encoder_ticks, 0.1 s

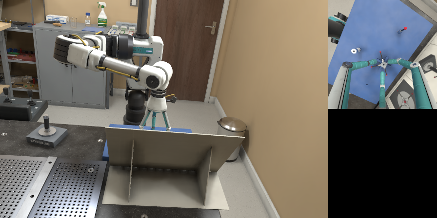R joints 107 20 -101 88 -79 84 -109, 531 29 61, 0 0 -100, 100 -8 0, 39, tips 0 -26 200, 22 13 199, -23 13 200. Torso joints 280. Base. Camera 1461 -139 680, -87 19 -45, 15 98 11
3266,2279,902,3049,1146,3004,807,39,0,-26,200,22,13,199,-23,13,200,280,0,0,2048

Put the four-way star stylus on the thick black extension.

3255,2279,897,3051,1135,2993,809,39,0,-26,199,22,13,199,-22,13,200,280,0,0,2048
